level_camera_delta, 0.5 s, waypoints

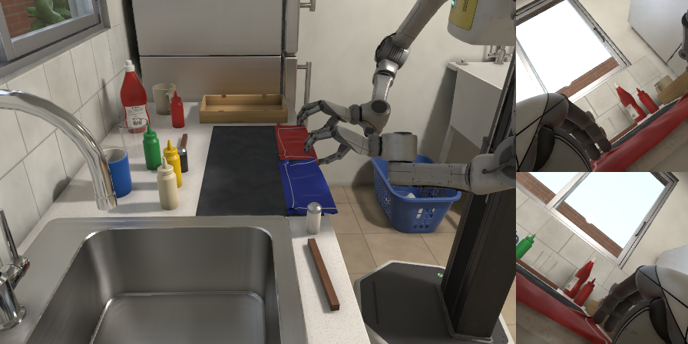R 158 486 1205, -77 64 3, -64 -77 3, 38, tips 14 23 134, 25 78 136, 7 78 135, -11 79 132. L 164 486 1016, -76 64 14, 63 77 -12, 38, tips 14 -23 134, 25 -78 136, 7 -78 135, -11 -78 132. Base. Camera 1400, 0 47 88, 100 0 0

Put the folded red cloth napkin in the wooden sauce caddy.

R486499500500500500492t500504499i500496499m500498500r500496500 L485499502500500500489t501493499i500504499m500503499r500506500 B500500500
